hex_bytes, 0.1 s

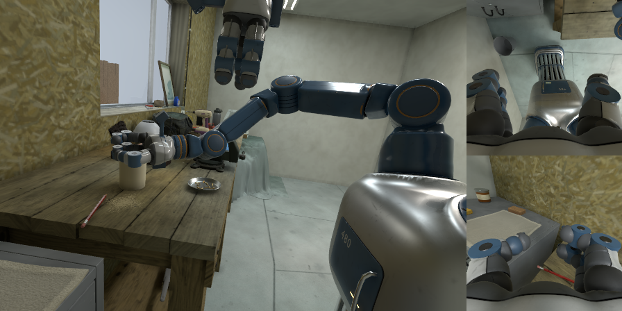R -231 147 502, -86 6 -51, -51 -10 86, 36, tips 0 -30 108, 15 29 110, -15 29 110. L 6 -31 366, 0 100 0, 7 0 100, 115, tips 0 72 116, 15 -71 117, -15 -71 117. Camera 325, 3 24 97, 99 -13 0

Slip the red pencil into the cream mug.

7527CB89C847735810C228007FD7EB8008297E680082A7E6800800800800800800000800800800800800800800800800
